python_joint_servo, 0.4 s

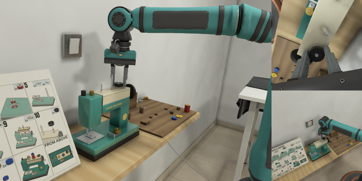R joints -27 -5 98 0 86 74, 547 253 204, 0 0 -100, 73 68 0, 32. Base. Camera -19 846 405, 61 -75 -27, -76 -65 7
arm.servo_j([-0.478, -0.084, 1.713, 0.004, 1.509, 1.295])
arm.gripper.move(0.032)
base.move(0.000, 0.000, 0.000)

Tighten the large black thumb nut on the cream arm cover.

arm.servo_j([-0.477, -0.083, 1.711, 0.002, 1.510, 1.717])
arm.gripper.move(0.018)
